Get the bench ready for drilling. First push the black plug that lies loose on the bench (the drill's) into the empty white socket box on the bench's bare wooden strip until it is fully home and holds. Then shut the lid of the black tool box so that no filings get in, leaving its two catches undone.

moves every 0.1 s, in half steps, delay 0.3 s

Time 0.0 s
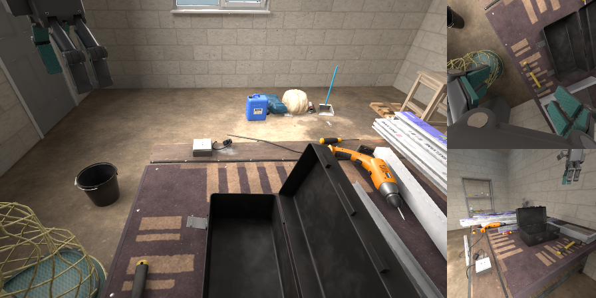C536 R439533339500600500574500433112e332428371

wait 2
R509512521500494500460
R520526547500488500460
R536542574502484501461
R546550593502480501500e553508522
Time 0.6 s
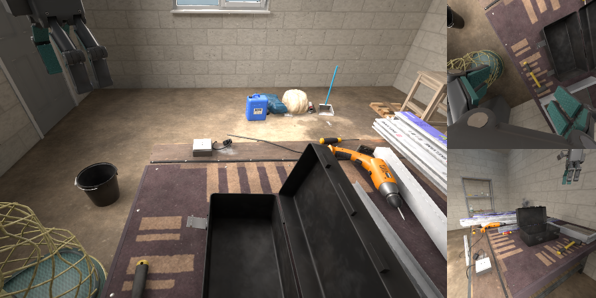C536 R439533339500600500574500433112e332428371

R548556600503476500500e558512524
R547558602503474500500e560514523
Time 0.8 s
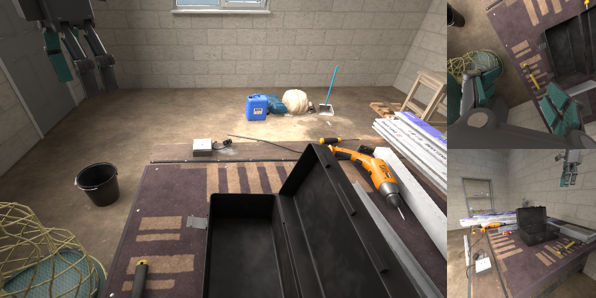C536 R440535343500600500577500437078e335428371

R545556600503476500500e564516521
R547556602506476500500e567518521
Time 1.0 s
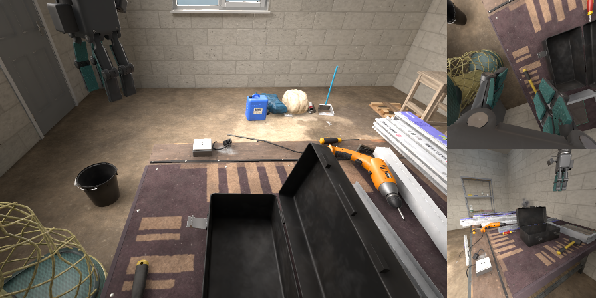C536 R446541353499600500582501442064e341429374

R548556603506476500500
R550556601504476498500
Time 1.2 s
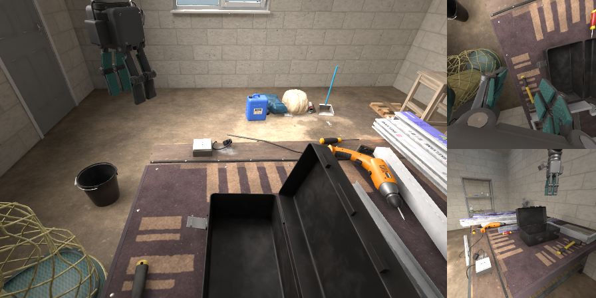C536 R451547364499600501587501451064e347431377

R548556600504474498500e569530528
R547556602504476498500
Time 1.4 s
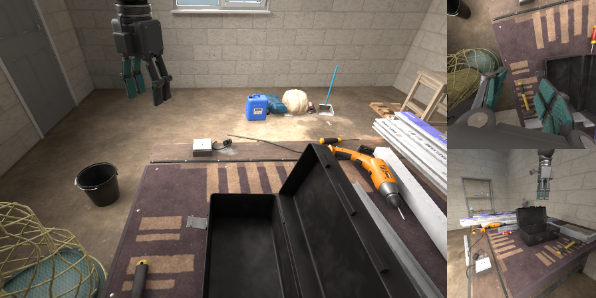C536 R457555378498600502592503461064e358434381

R548558603504476498500
R550558601504476498500e570542532
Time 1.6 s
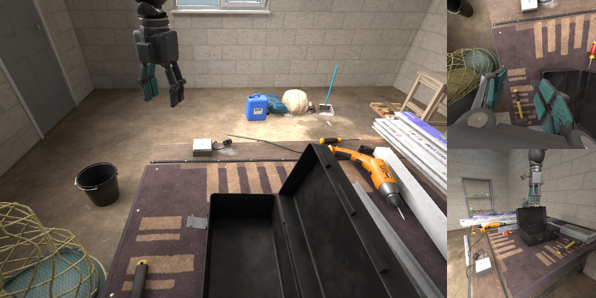C536 R461560386498600503594503467064e362435382

R548556600504476498500e566546536
R547556602504476498500e566550536
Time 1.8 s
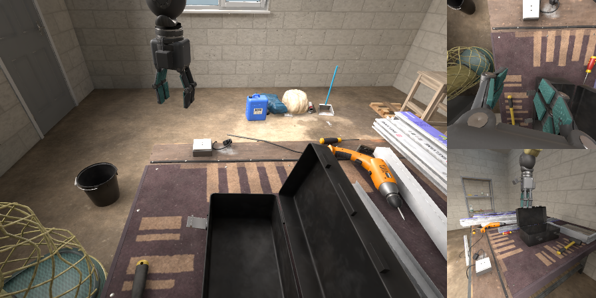C536 R466566397497600503597503476064e369439386

R548556603504476498500e568554535
R550556601504476498500e565560535
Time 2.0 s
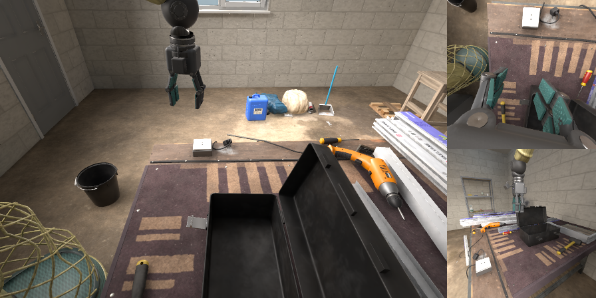C536 R472572408497600504599503485064e377444390

R550558601506474500500e564566537
R548558600506474500500
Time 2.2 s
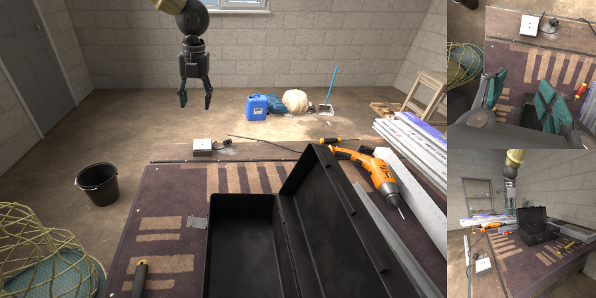C536 R477578419497600504600504494064e384450394

R547558602504476498500
R547560602505476497500
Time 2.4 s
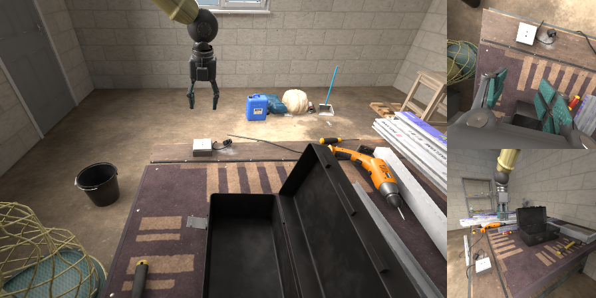C536 R482584430496600505600504503064e391456399

R545570595505476497500e555584537
R541580586504474498500e551592539
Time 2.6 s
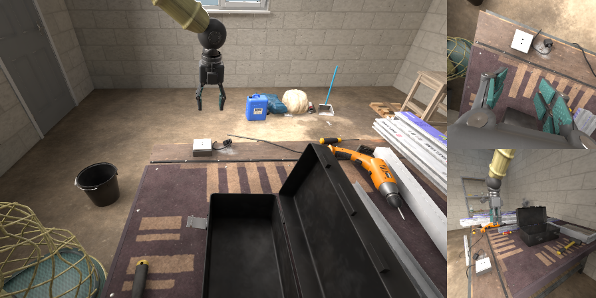C536 R487591441495600506599504513064e398464403

R531592577504474498500e551594533
R526602568505476497500e549596526
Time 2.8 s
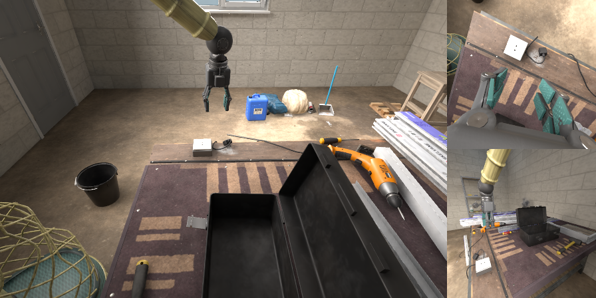C536 R494599454495600507597503524064e407477409

R521608558505476497500e546598524
R519608551505478497500e543600521
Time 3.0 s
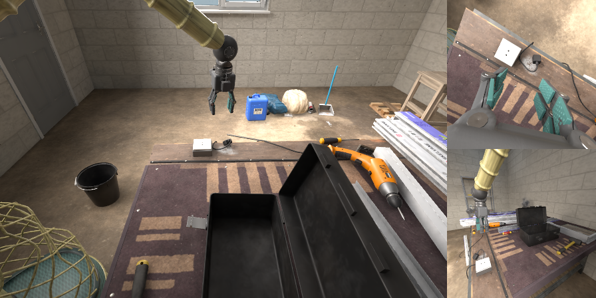C536 R498608463494600507594503534064e413488413

R514590542504484498500e527584518
R510564528503492497500e521562513
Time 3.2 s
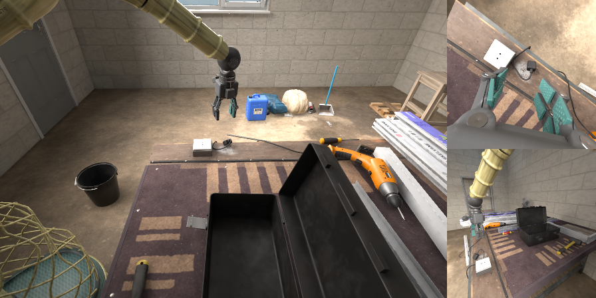C536 R500617469494599508592502540064e416493414

R505530515e509530505
Re500508503
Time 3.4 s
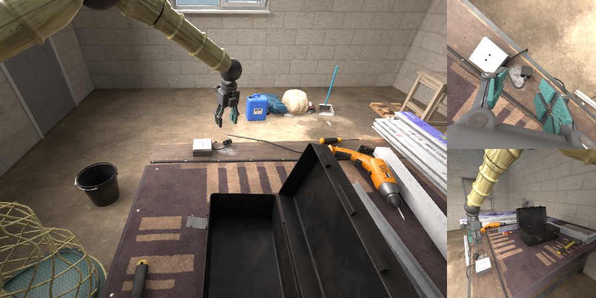C536 R502631476494599509587501549064e421509418

hold
hold
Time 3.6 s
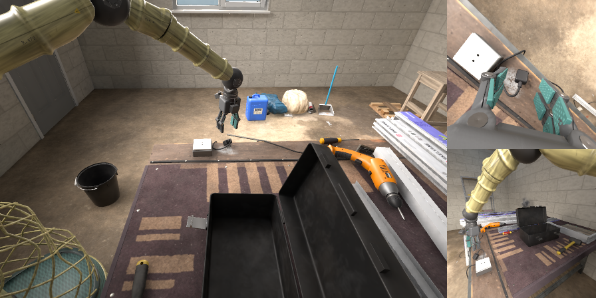C536 R503636478494599509586501550064e422512419

hold
hold
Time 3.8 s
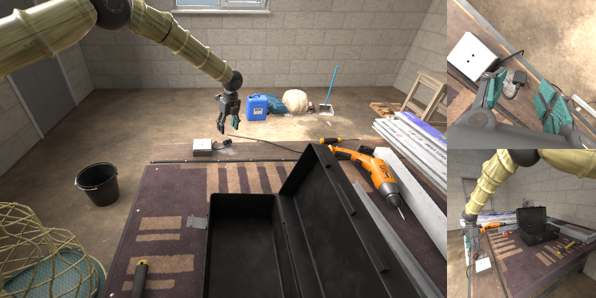C536 R503637478494599510586500550064e422513419

R495520506
R490542512
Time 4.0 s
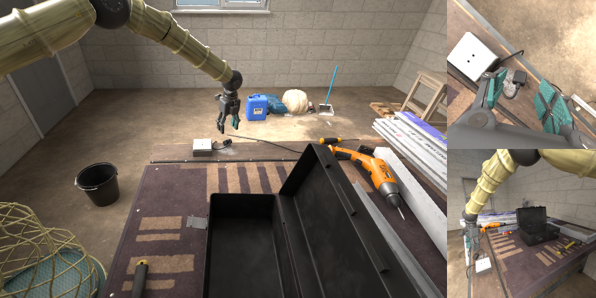C536 R503637478495599510586500550064e422513419

R488560516498500499500
R493562515
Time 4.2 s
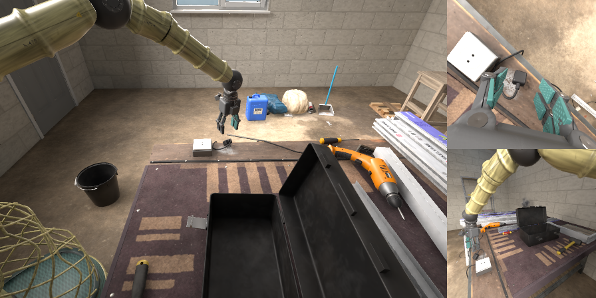C536 R503638479495599510586499550064e422514419

R494556510
R496542505
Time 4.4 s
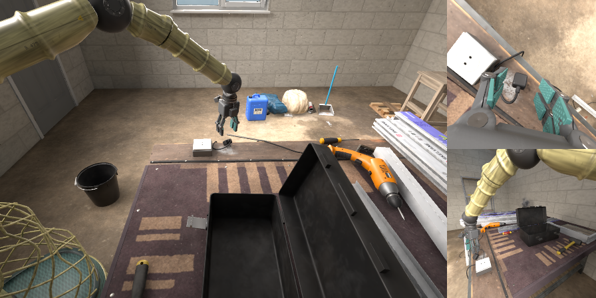C536 R502642480494599510586500550064e423516420

R497528503
R496520502
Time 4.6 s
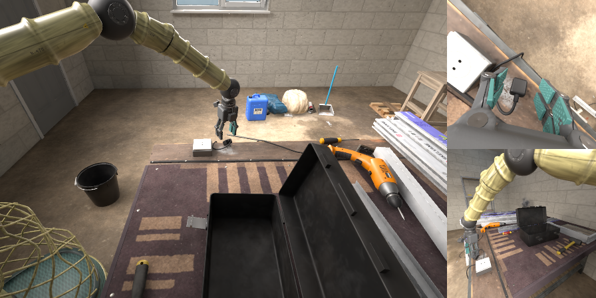C536 R502649481495599509586500550064e423521422

R499508502
hold
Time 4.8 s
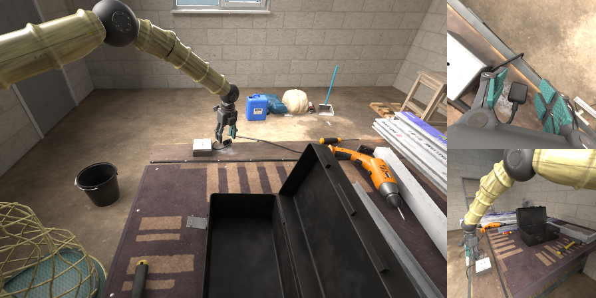C536 R501654482495599509586500550064e424525422

hold
hold
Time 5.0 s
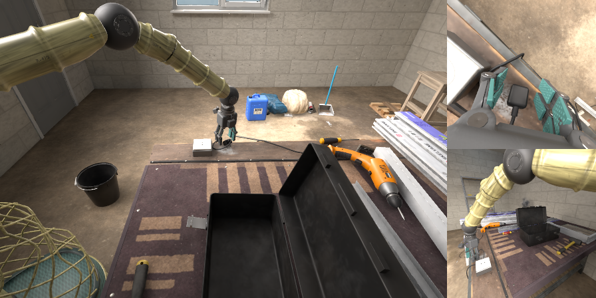C536 R501656482495599509586500550064e424527422

R499500502500502500460
R499500502500502500460
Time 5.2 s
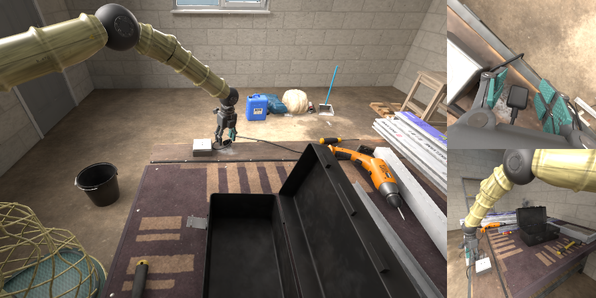C536 R501656482495599509586499550064e424527422

R500498500500500500460
R498498499500498500460
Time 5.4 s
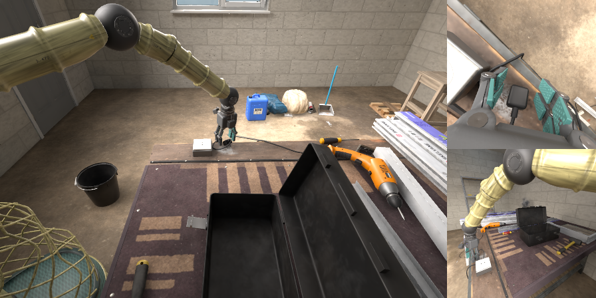C536 R501656482495599509587499550064e424527422

hold
hold
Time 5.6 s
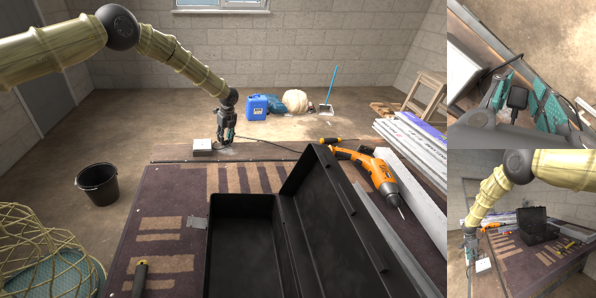C536 R501656482495599509587499550035e424527423

hold
hold
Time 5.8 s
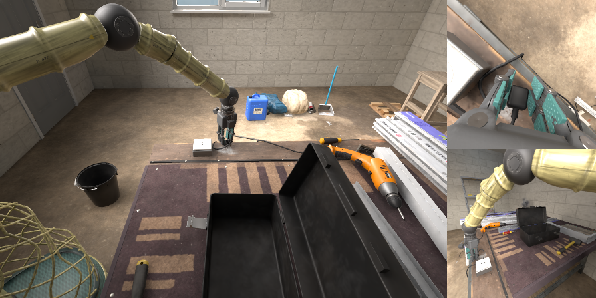C536 R501656482495599509586499550035e424527422

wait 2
R500486500
R500462500499498502500
R497438497499486510500e502470489
R488426495500470521500
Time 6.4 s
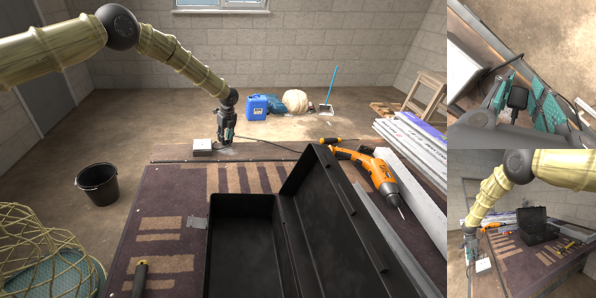C536 R501656482495599509586499550035e424527422

R479430490502458528500
R475438486504454532500
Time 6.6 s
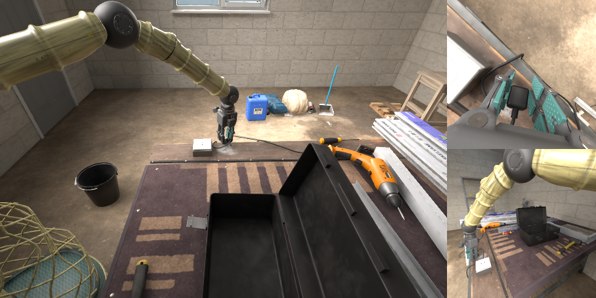C536 R501653482495599509586500551035e424525422

R469446484505456534500
R465448483510456535500
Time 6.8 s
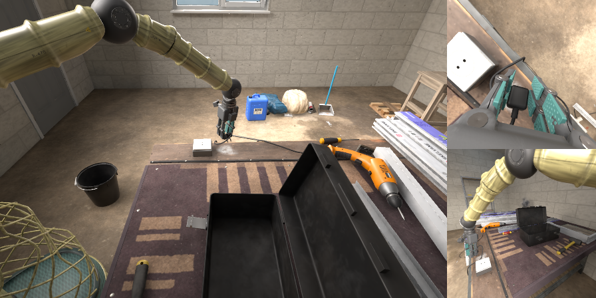C536 R500645482487599508580505559035e425522420

R459458480512456535500
R453474475515458534500
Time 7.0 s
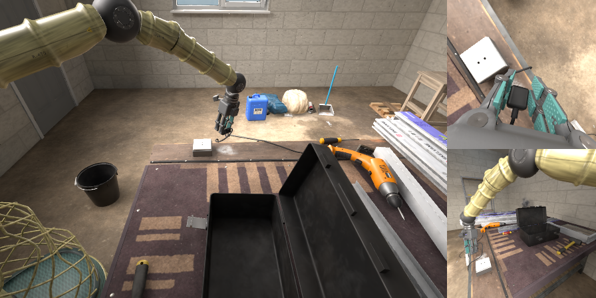C536 R497638480475597507568513572035e429521415

R446488471517460536500
R443494469519460535500
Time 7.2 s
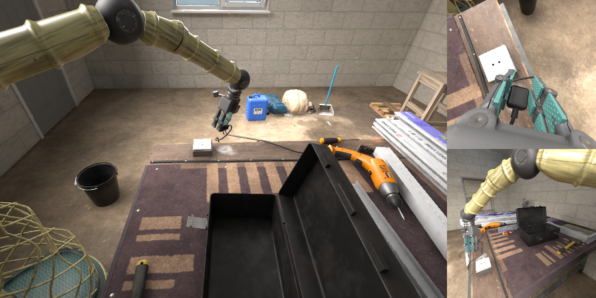C536 R494633479462593505553517583035e432521412

R443500469522462535500e521522481
R444506470524464537500e520532483
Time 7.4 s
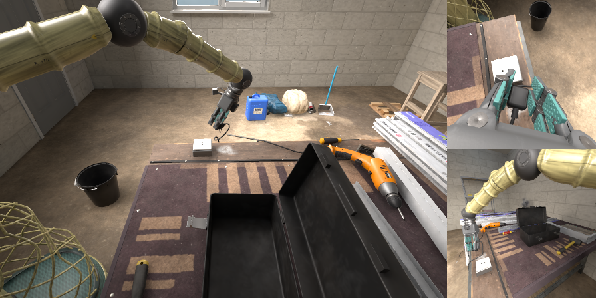C536 R489630476451587503537518591035e435522408

R452516476521470531500e523540483
R465528483514480523500e518542489
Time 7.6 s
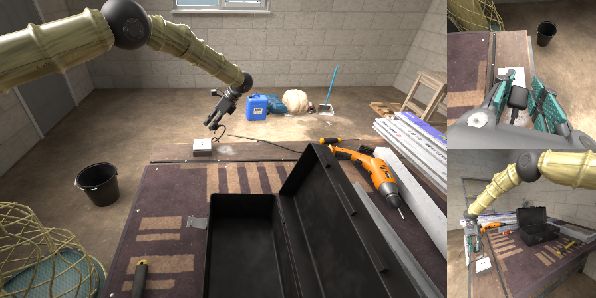C536 R483629473440580501521515597035e437523405

R481526489509488514500
R491514495503496505500
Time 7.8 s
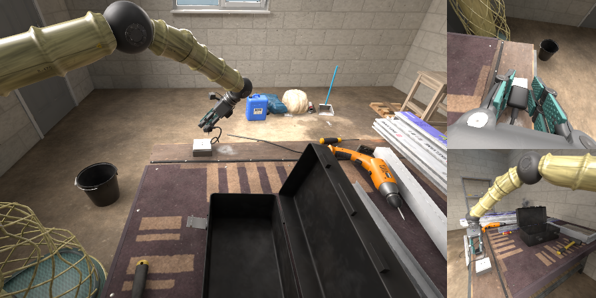C536 R477630469430572499506508600035e439525403

hold
hold
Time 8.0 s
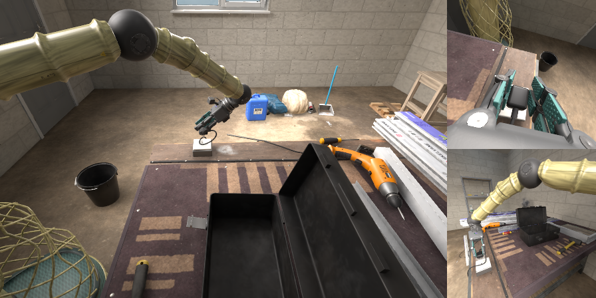C536 R473633468425566497498502600035e441529402

hold
hold
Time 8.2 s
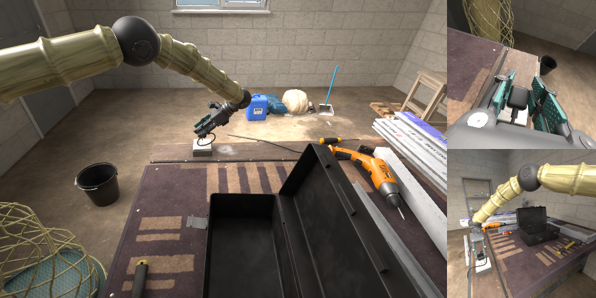C536 R472635467423564497496500600035e442532401

hold
hold
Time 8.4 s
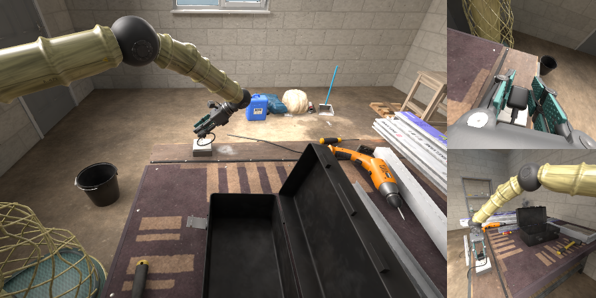C536 R472634467423564497496500600035e442532402

hold
hold
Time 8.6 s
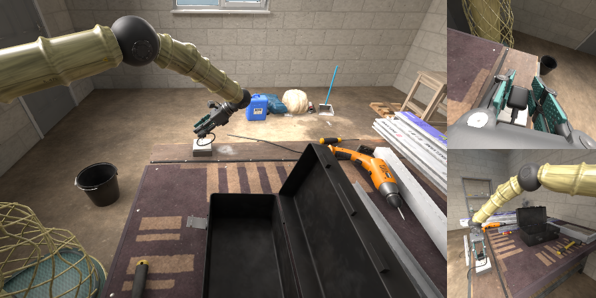C536 R472635467423564497496500600035e442532402

hold
hold
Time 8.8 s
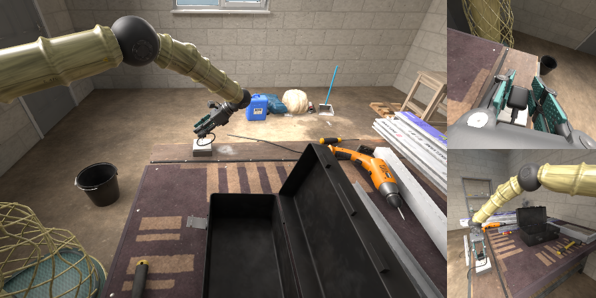C536 R472634467423564497496500600035e442532402

hold
hold
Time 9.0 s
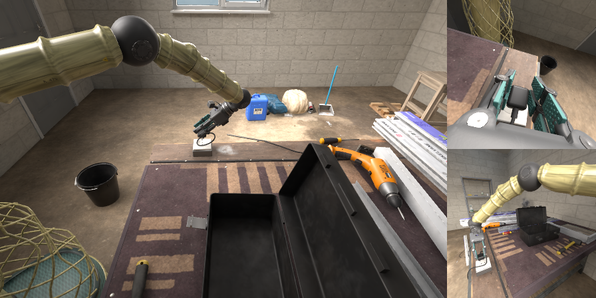C536 R472634467423564497496500600035e442532402

hold
hold
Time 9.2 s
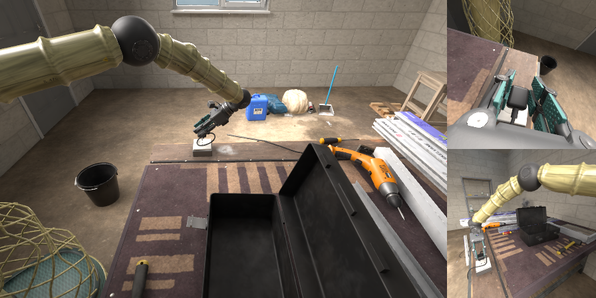C536 R472635467423564497496500600035e441532402

hold
R497510495499500502500
R497520492500500503500
R497524492
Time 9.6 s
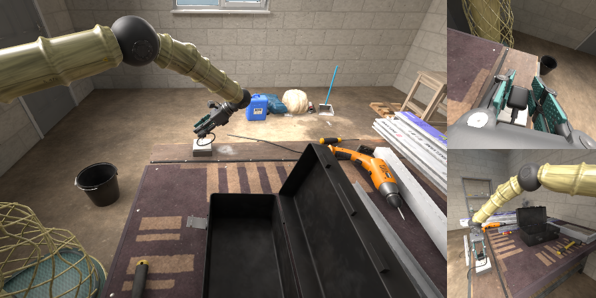C536 R472634467423564497496500600035e441532402

R498522496
hold
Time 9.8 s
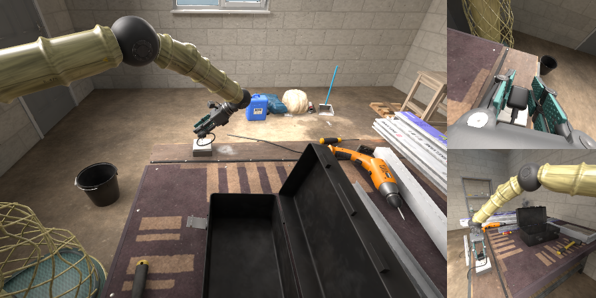C536 R472635467423564496496501600035e442532402

hold
hold
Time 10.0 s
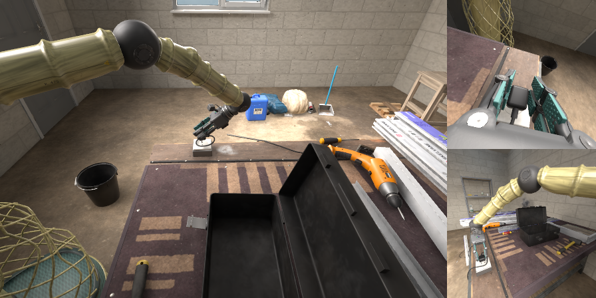C536 R472639465422563497496500600035e442535401

hold
R500500500
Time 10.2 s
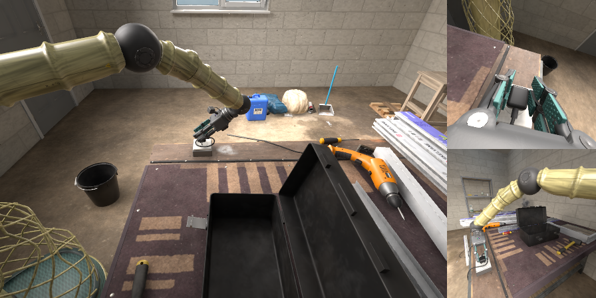C536 R472640465422563497496500600035e442535401

R499504502
R497508500
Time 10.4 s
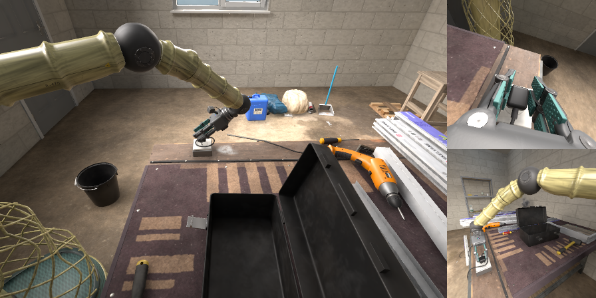C536 R472640466422563497496500600035e442535401

R497510500
R496514499
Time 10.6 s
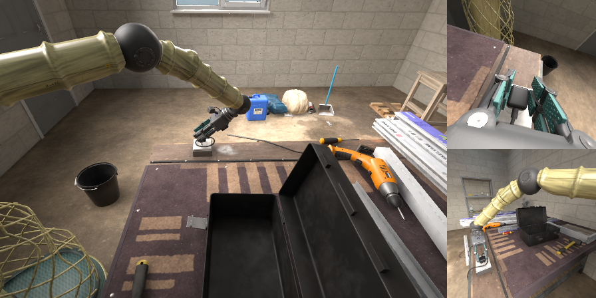C536 R472640466422563497496500600035e442536401

R496516499
R496516499
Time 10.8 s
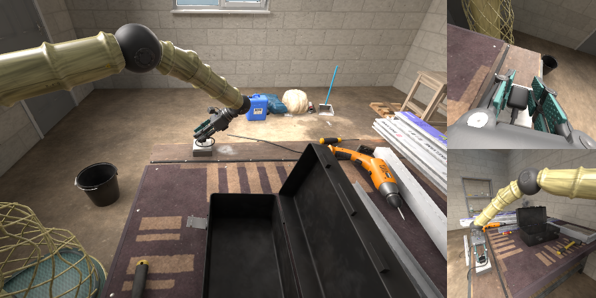C536 R472640466423563497496500600035e442536401

R496520499
R496522499
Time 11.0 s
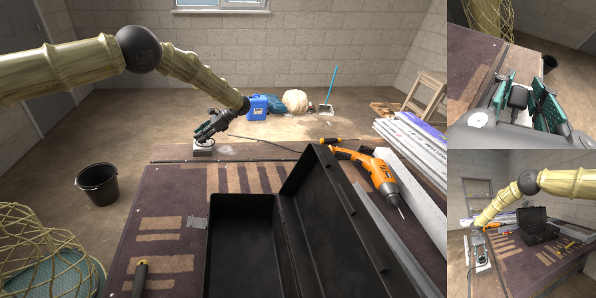C536 R472641466423563497496500600035e442537402

R496520499
R496522499
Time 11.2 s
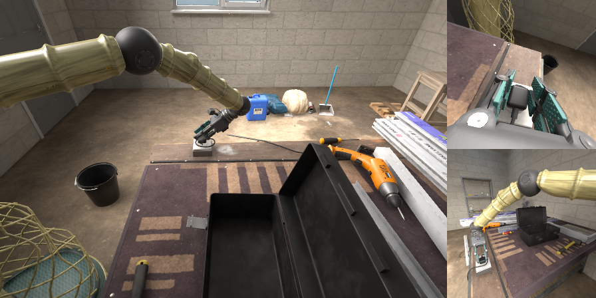C536 R472642466423563497496500600035e442537402

R496526499
R496530499
